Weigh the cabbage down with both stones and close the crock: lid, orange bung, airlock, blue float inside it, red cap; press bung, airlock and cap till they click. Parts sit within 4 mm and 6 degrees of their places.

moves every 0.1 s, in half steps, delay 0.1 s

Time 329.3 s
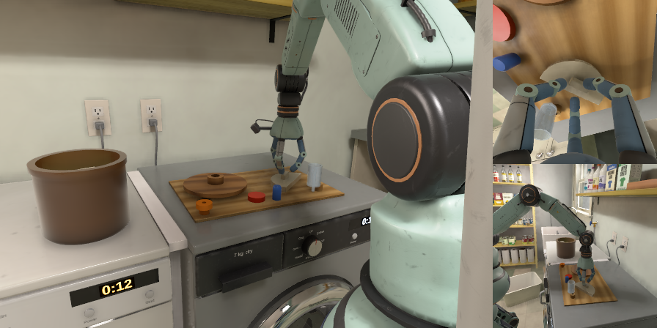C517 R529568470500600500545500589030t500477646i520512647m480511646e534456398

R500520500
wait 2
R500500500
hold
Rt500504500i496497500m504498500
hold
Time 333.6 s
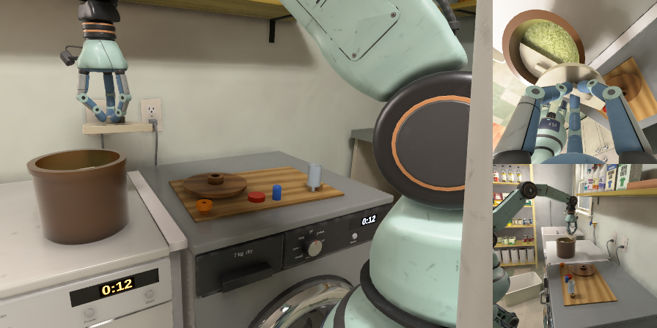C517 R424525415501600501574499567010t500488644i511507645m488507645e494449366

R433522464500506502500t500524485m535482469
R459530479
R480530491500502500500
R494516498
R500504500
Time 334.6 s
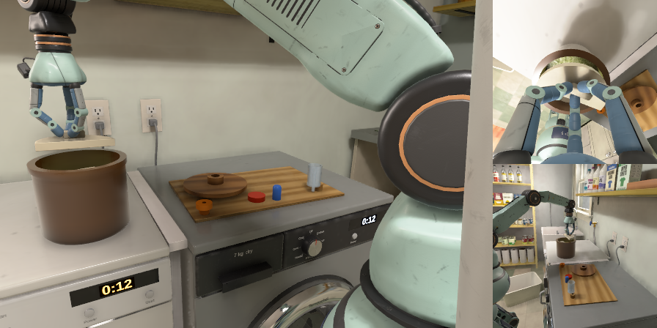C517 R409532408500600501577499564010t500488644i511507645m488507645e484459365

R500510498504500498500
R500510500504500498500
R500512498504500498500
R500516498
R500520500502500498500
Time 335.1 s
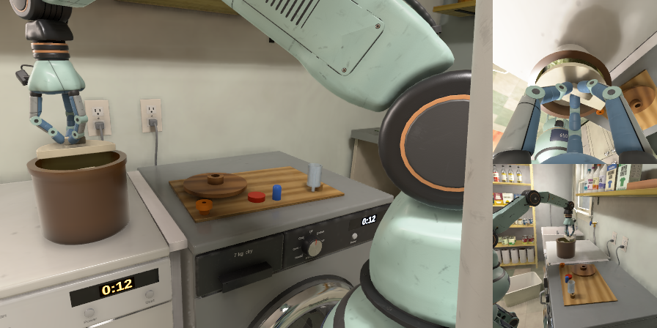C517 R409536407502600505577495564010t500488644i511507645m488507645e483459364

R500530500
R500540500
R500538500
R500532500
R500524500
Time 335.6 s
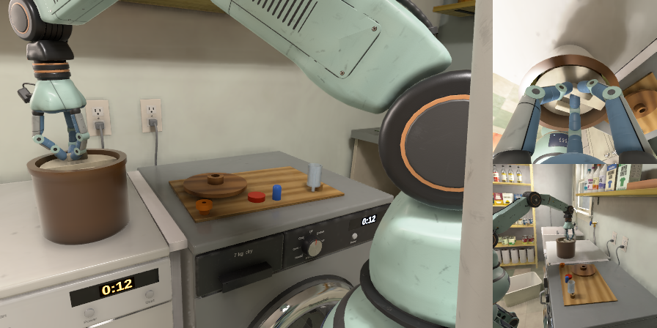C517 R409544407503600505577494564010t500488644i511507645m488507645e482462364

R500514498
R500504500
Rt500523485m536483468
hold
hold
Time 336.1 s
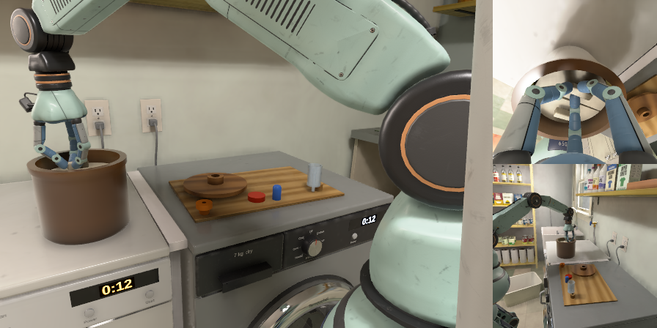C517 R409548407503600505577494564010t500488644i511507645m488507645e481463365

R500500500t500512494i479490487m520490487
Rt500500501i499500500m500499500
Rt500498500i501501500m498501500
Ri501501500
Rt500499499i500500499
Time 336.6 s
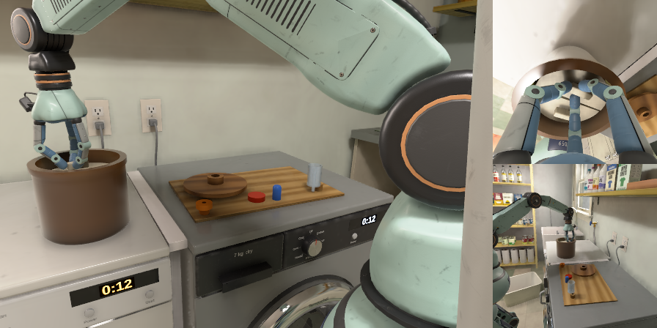C517 R409548407503600505577494564015t500486645i514508646m486508646e481463364

hold
R500492500
R500474500
R502448500
R504424502i501501500
R514414510498500500500t500487502i512507501m489507501
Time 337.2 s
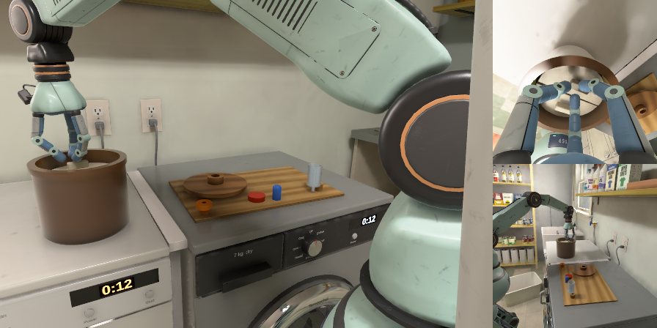C517 R409542407503600506577494564015t500485645i514508646m486508646e482461364

R529414521t500479502i518510501m483510501
R551430535498500500500i516509501m484509501
R569456550t500489500
R580484558498500500500
R582508560m498501500
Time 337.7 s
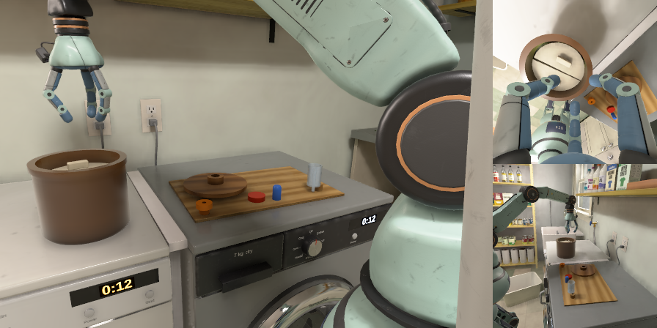C517 R419523415502600504577496564054t500465647i530517647m470517647e490452365

R580524558
R578534558498500500500
R578538556498500502500
R577544554
R577546554
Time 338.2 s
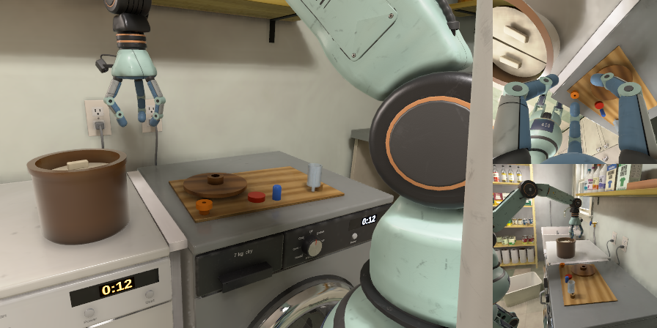C517 R441529431501600502577498564057t500463646i532518647m468518647e501447371

R575546554500500500500
R574546556498500500500
R576548556
R575552554
R571554550500500500500
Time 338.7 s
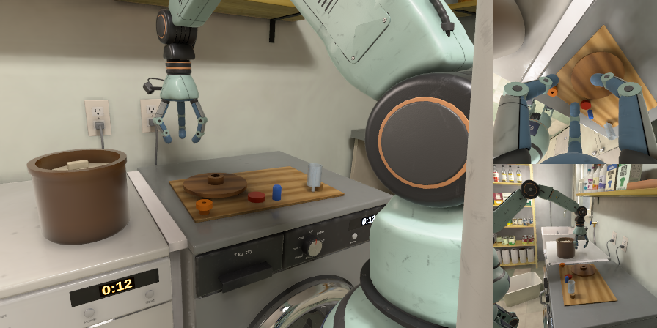C517 R462542446501600501577499564057t500463646i532518647m468518647e508448379

R565560546498500502500
R557566542
R541562531
R522550517
R508532506
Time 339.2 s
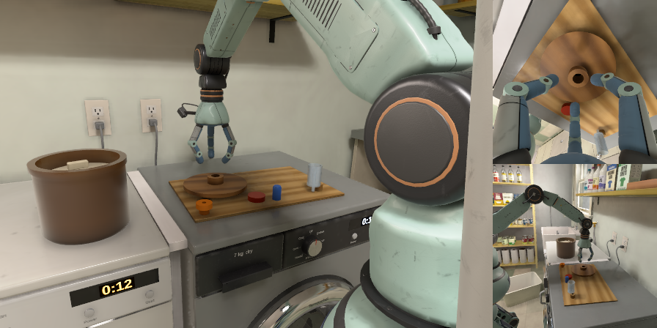C517 R478558457500600500577500564057t500463646i532518647m468518647e512455389

R502514500
hold
hold
R500508498
R500518498
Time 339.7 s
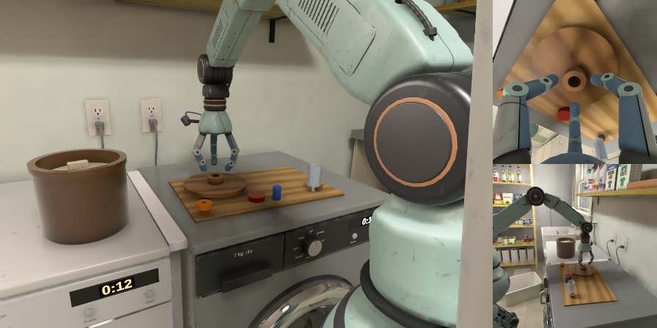C517 R479563458500600500577500564057t500463646i532518647m468518647e512457390

R500530498
R500536500
R500532500
R500522500
hold
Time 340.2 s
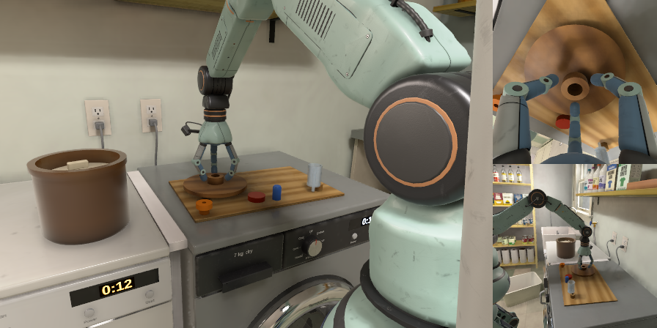C517 R479570458500600500577500564057t500463646i532518647m468518647e511460392

R500504500
hold
hold
Rt500504501i495497500m505497500
hold
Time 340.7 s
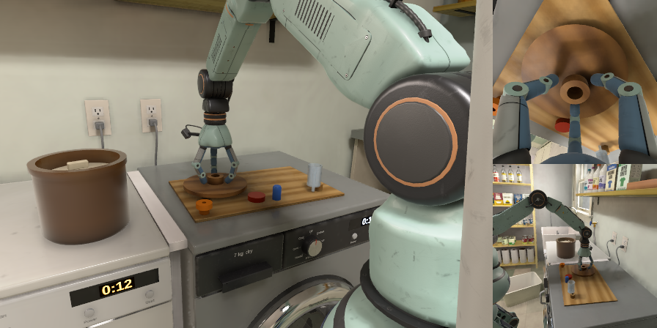C517 R479572458500600500577500564057t500463646i532518647m468518647e511461393

Rt500505500i495497500
Rt500506500i495497500m505497500
Rt500506500i495497500m505497500
Rt500506500i495497500
Rt500506498i492496497m507496497
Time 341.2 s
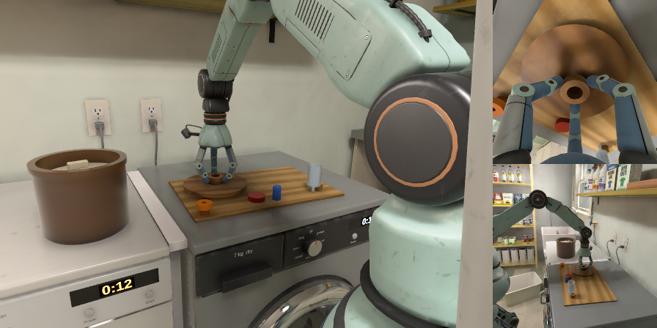C517 R479571458500600500577500564042t500471647i525514648m475515647e511461393

Rt500518492i477487488m522487489
Rt500528485i465480476m535480477
Rt500531483i462478472m538478473
R500496500i463478473
R500482500
R500464498
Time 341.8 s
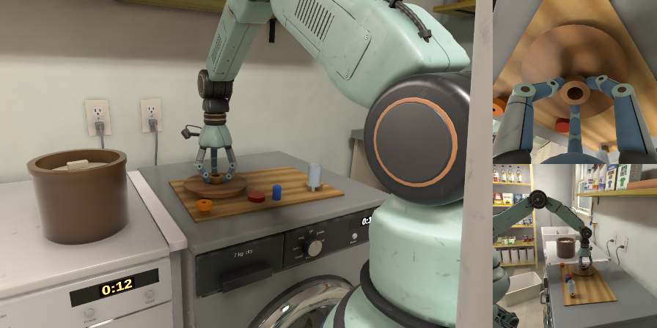C517 R479572458500600500577500564038t500474646i523514646m476514646e511461393

R496440496
R490418492
R478406481
R467404471
R455412461
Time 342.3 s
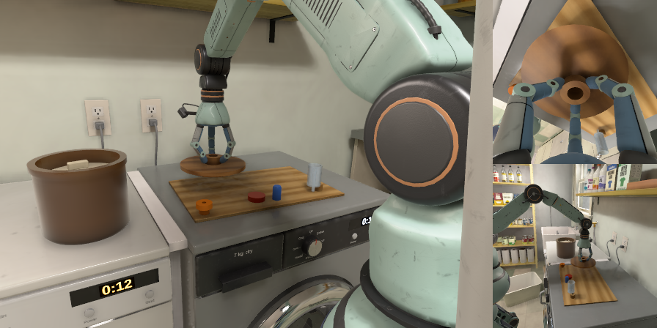C517 R477554456500600500577500564038t500474646i524513646m477514646e512453386

R443422450
R434434442
R428446436
R424458434
R420468432
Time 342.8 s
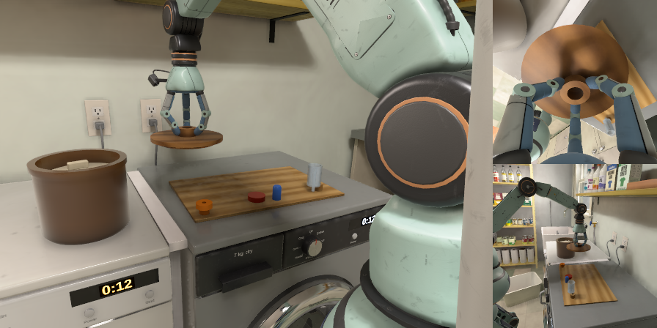C517 R461535442500600501577500564038t500474646i524513646m477514646e510445375

R418474430
R418480428
R418482430
R418484428i462479473
R416486428
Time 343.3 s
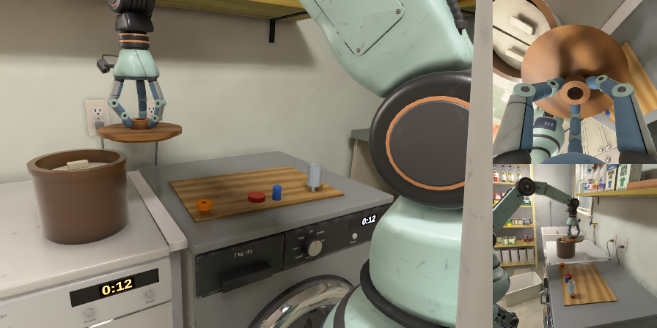C517 R439528422500600501577499564038t500474646i524513646m477514646e502444367

R418492430
R428508436
R439522448
R463530467
R482530486
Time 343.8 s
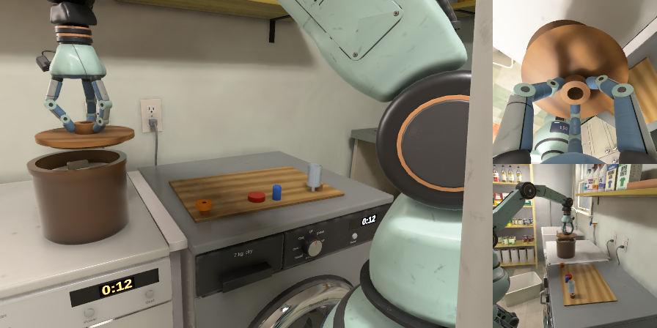C517 R418529405500600500577500564038t500474646i523514646m477514646e492449361

R496520496
hold
hold
hold
R500504500502500500500
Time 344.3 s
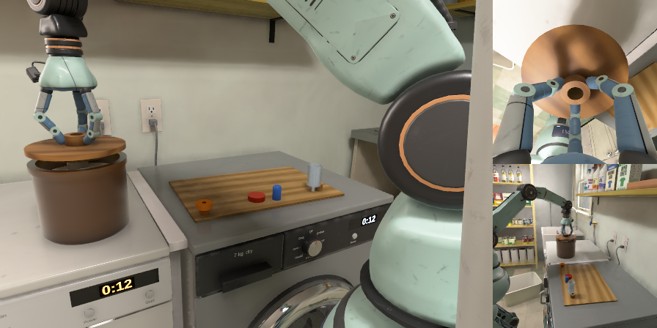C517 R416533403500600500577500564038t500474646i523514646m477514646e490451361

R498512500502500498500
R498518498
R500520500
R500516500
R500510500
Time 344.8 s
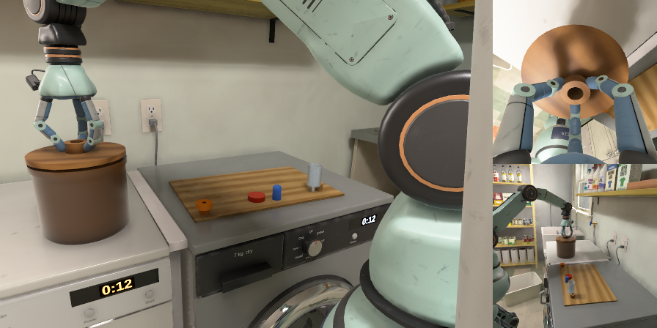C517 R416537403501600501577499564038t500474646i523514646m477514646e489452361

R500504500
hold
R502500500
hold
R500502500t500522490i469484482m529482482
Rt500508497i489494496m511493496
Rt500499500i501500500m499500500
Rt500497500i503501500m498501500
Rt500495500i504502500m496502500
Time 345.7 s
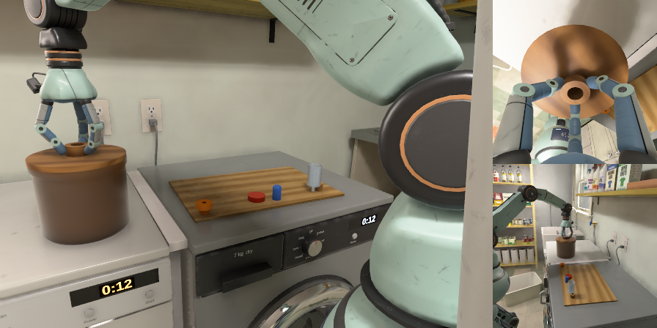C517 R416538403501600501577499564040t500473646i524514647m476515646e488452362

Rt500492500i506504500m494503500
R500500500m494503500
Ri503502500m497502500
R500496500m499500500
R500480500
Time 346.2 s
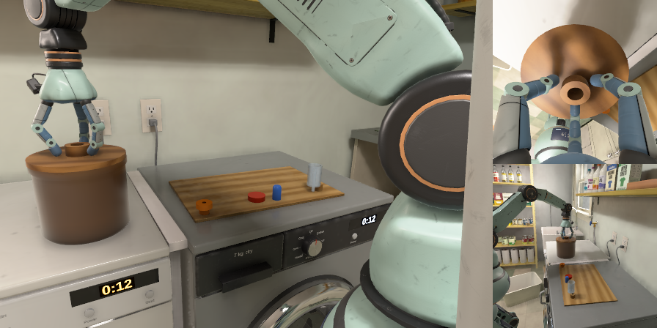C517 R416539403501600501577499564056t500464646i531518647m469518647e488452362

R502460500t500503501i498498500m502498500
R516442502t500507499i490494497m509494497
R534438507t500503500i498498500m502499500
R562458516t500509498i488493497m511494497
R585488520t500498500i503502501m497502501
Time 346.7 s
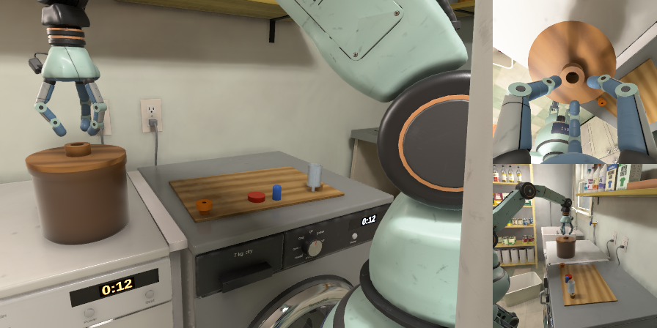C517 R419527403500600501577499564044t500469646i525515645m474515645e493447360

R599516523t500498501m497502501
R601532523
R597544523
R595550523
R593554523498500500500
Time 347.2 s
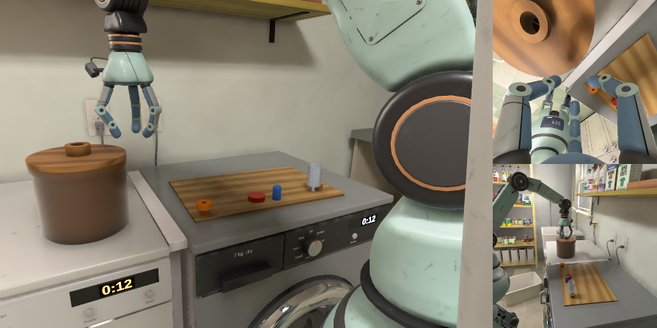C517 R445532409500600501577499564049t500467647i528516646m472516646e508437359

R591558521
R585568520
R578574518
R564582516
R550584511
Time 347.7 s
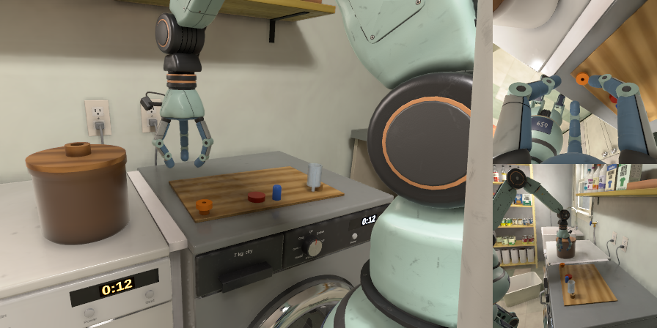C517 R469549415500600500577500564049t500467647i528516646m472516646e514435362

R530572507
R512552502
R504526500
hold
R500500500
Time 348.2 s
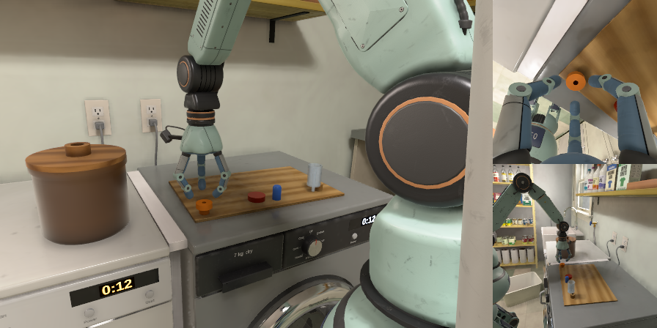C517 R476566417500600500577500564049t500467647i528516646m472516646e512440369

hold
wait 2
R502506500
R502514500
R502522500
R502526498
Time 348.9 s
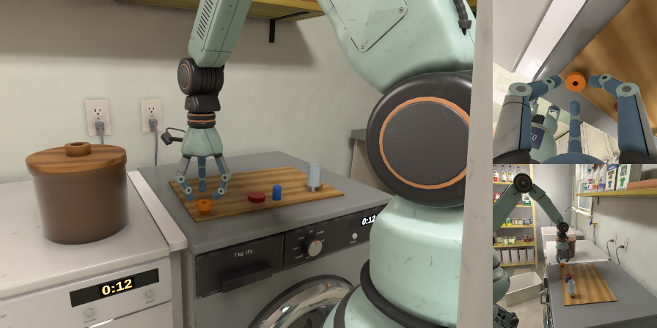C517 R476567417500600500577500564049t500467647i528516646m472516646e511440370

R502524498
R500518500
hold
R500502500
hold
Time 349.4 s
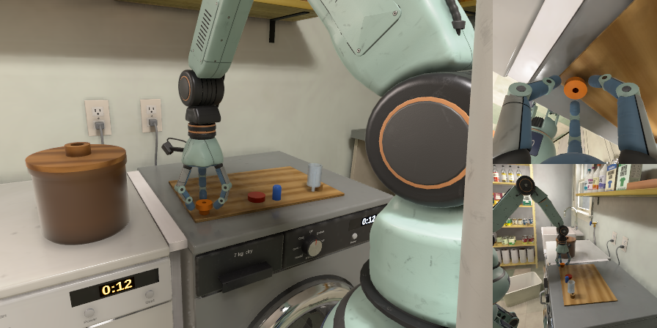C517 R476572417500600500577500564049t500467647i528516646m472516646e509443372

hold
Rt500505500i496498500m504498500
hold
Rt500505500i496498500m504498500
Rt500505500i496498500m504498500
Rt500505500i496498500m504498500
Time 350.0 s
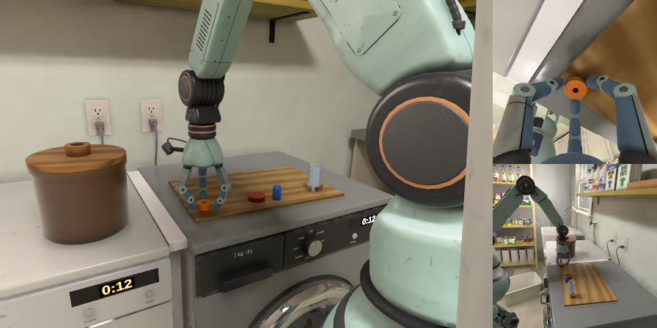C517 R476572417500600500577500564040t500473647i524514646m475514646e509443372

Rt500505500i496498500m504498500
Rt500505500i496497500m504498500
Rt500506497i493496497m507496497
Rt500517491i479487488m521487488
Rt500527484i467480476m533480476
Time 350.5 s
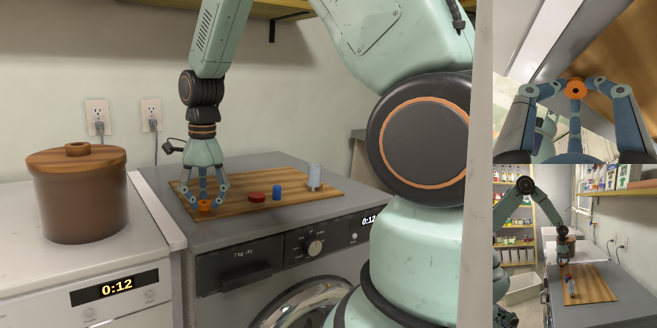C517 R476572417500600500577500564032t500477647i521513647m479513646e509443372

R500492500t500530482i464479473m536479473
R500478500t500529483m535479474
R498460500
R494440498
R482424496
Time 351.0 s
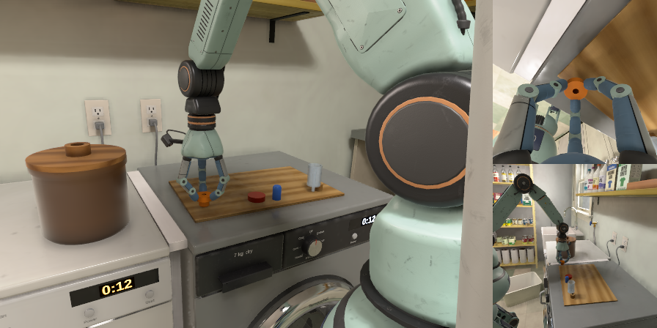C517 R476566417500600500577500564030t500479645i520512645m480513645e511440370

R468414493
R454412491
R442418486
R432426484
R422434482
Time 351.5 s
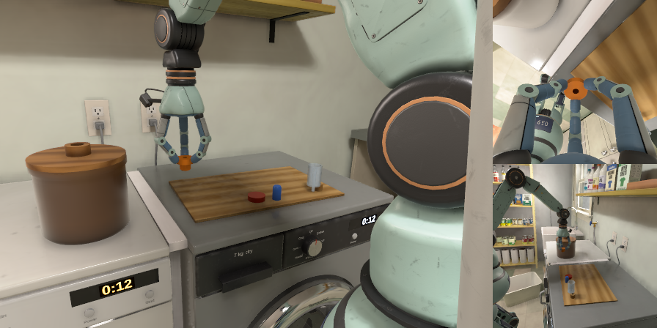C517 R465543414500600500577500564030t500479645i520512645m480513645e515434361

R416444482
R412450482
R411454480
R409458479
R407462479
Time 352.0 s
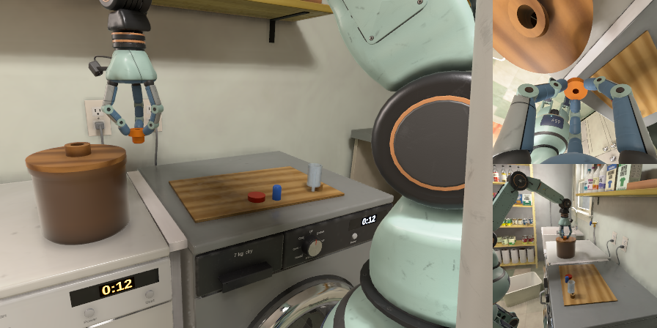C517 R441528408501600500577499564030t500479645i520512645m480513645e508437359

R407466479
R413480480
R424498482
R444514486
R470524493
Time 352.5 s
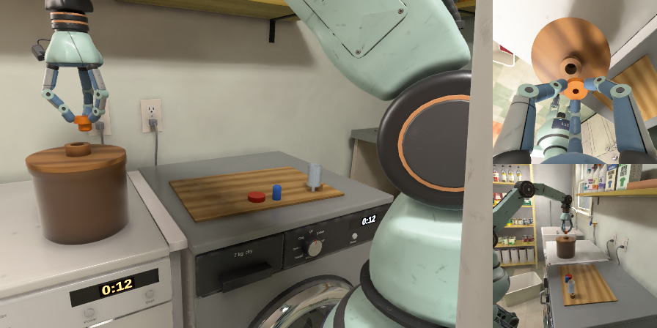C517 R418523403501600500577499564030t500479645i520512645m480513645e494447360

R488524498
hold
hold
hold
R500502500
R500506500502500500500
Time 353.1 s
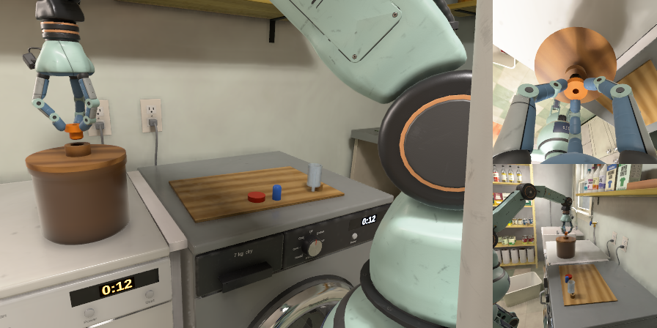C517 R416527402500600500577500564030t500479645i520512645m480513645e490450361

R500510500
R498510500
R498510500
R500510500
R500510500
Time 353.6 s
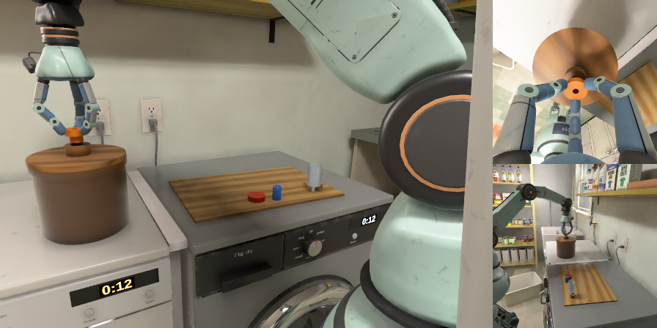C517 R415529403500600501577499564030t500479645i520512645m480513645e490450361

R500508500
R500508500
R500510500
R500510500
R500510500t500528484i464481474
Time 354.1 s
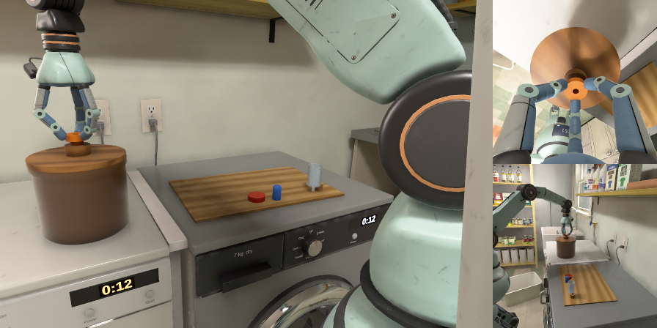C517 R415532402500600501577499564030t500479645i520512645m480513645e490451361

R500510500
R500508500
R500506500
R500500500
hold
hold
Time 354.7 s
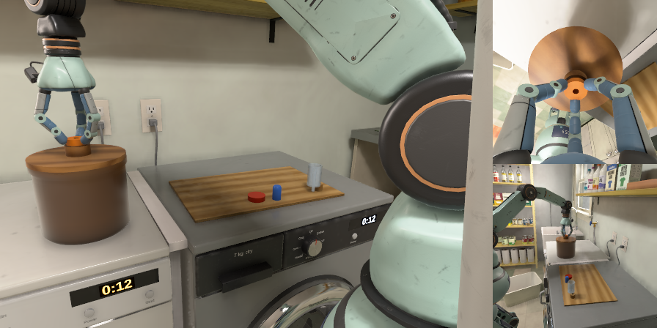C517 R415533402500600501577499564030t500479645i520513645m479512645e489451361

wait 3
R500508500
R500516500i465479473
R500522500
R500530502
R500534502t500528483i466479475
R500536500
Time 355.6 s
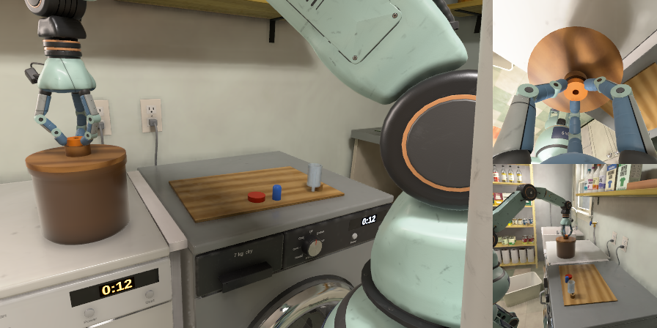C517 R415534402499600501577500564029t500479645i520513645m479512645e489451361

R500536500
hold
R498536500
R498534502
R500522502
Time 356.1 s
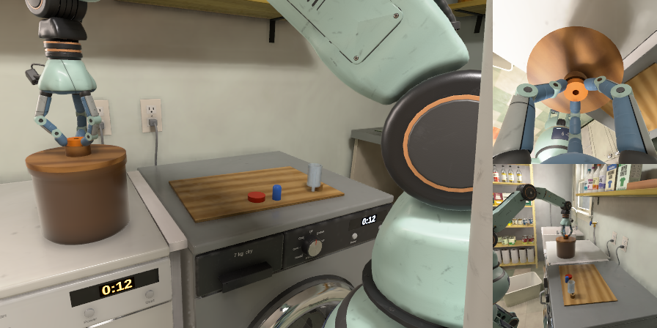C517 R416534402499600502577500564029t500479644i520512645m480512644e489451361

R500512500
R498510500
hold
hold
R500506500
R500502500t500522489i473484483m527484483
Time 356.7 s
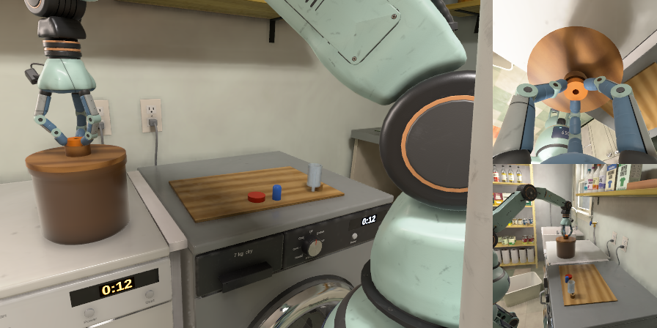C517 R416534403500600501577499564029t500479644i520512645m480512645e489451361

Rt500508497i490494496m510494496
R500502500t500499500i501500500m499500500
Rt500497500i502501500m498501500
Rt500496500i503502500m497502500
hold
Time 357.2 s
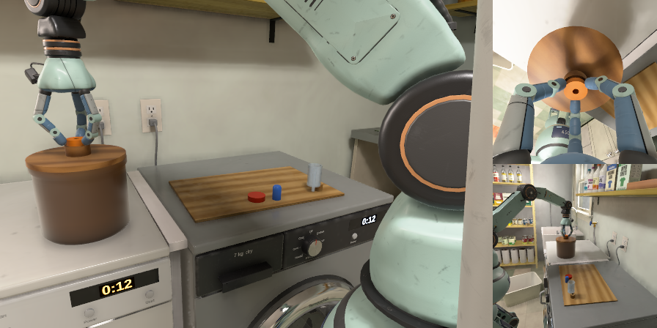C517 R416534403500600501577499564035t500476645i523513645m478514645e489451361

Rm498501500
Rt500497500i502501500m498501500
R500498500t500496501i502501501m497501501
R500482500t500496501i502501501
R502466502t500496501i503501501m497501501
R518460508
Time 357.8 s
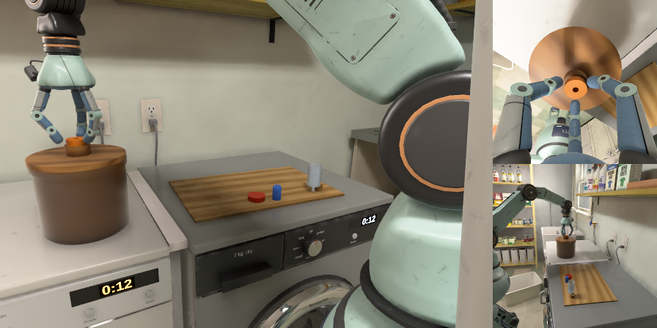C517 R415531403500600501577499564045t500470646i526515646m474516646e489451361

R540466515i502501500
R565482526t500499500
R585500534
R595512539m499500500
R597516539
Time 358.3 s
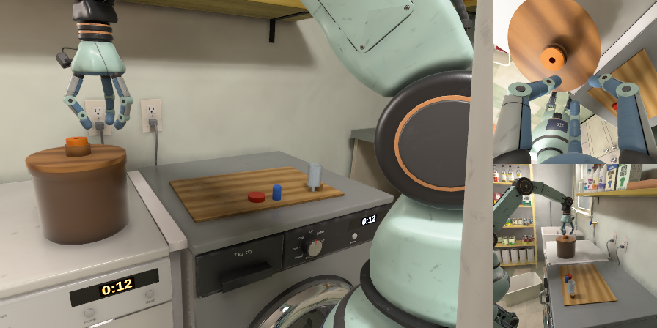C517 R431527409500600501577500564049t500468646i528516646m472516646e499443361

R597518537
R597518537
R597518539
R597518539
R597518539
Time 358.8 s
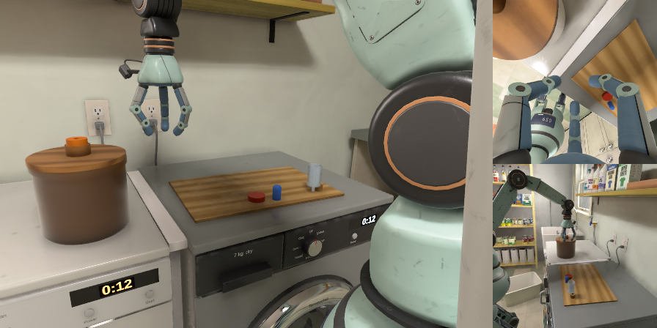C517 R458531420500600501577500564049t500467646i528516646m472516646e512435361

R595518539
R597518539
R597518539
R597518539
R597518539
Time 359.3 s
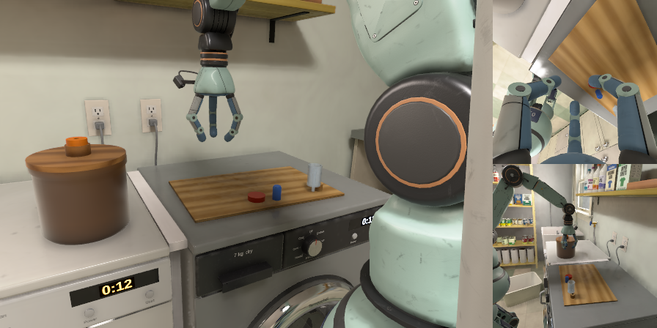C517 R484536430500600501577500564049t500467646i528516646m472516646e521432363

R595516539500500500500
R595518539
R595518539
R595518539500500498500
R597518539
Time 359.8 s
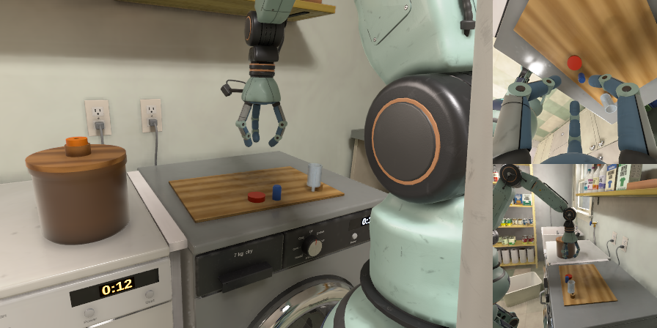C517 R511541441499600500577500564049t500467646i528516646m472516646e529433368

R597518539
R597518539
R595518539
R591524536
R581530532
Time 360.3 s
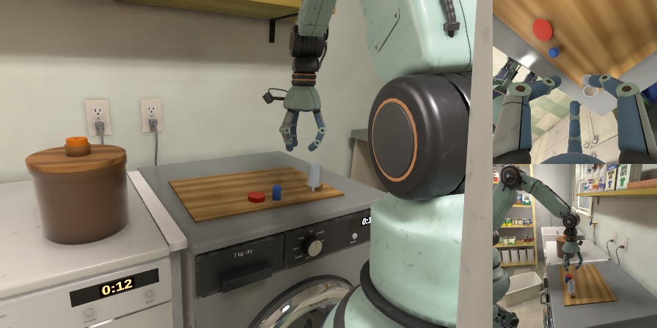C517 R537546452499600500577500564049t500467646i528516646m472516646e537436377

R557532524
R530530513
R510520504
hold
R500500500500500500500
